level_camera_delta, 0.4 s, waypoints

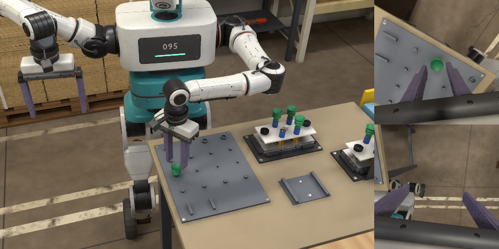R -353 736 949, 0 100 0, -99 0 -17, 128. L -21 924 942, 0 100 0, -82 0 58, 45. Base. Camera 991, 1 64 77, 100 -1 0

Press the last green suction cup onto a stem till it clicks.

R500500500500500500500 L498500498499500501500 B500500500
